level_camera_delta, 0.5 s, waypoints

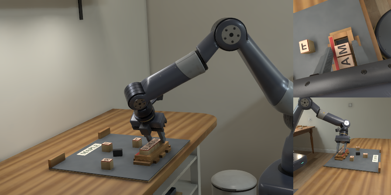R 10 426 1356, 24 80 54, 91 0 -41, 43. Camera 485, -1 20 98, 100 5 0

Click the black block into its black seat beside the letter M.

R470470495484489506500
